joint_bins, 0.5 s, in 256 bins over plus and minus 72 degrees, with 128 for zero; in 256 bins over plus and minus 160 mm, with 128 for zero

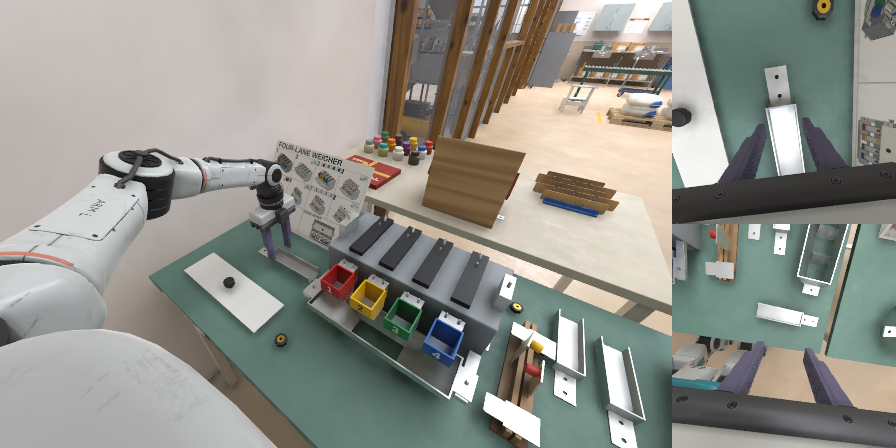R joints 103 78 -75 126 109 -110 51, 320 -335 1092, 0 0 -100, 0 -100 0, 63. L joints 85 55 -112 50 105 -69 83, 516 543 830, 0 0 -100, 100 2 0, 57. Torso joints 391. Base. Head 36 37. Camera 140 51 1375, 64 47 -60, 59 -81 0

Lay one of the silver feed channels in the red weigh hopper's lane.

128 128 128 128 128 128 128 125 124 126 129 124 129 130 126 114 128 128 128 128 128 128
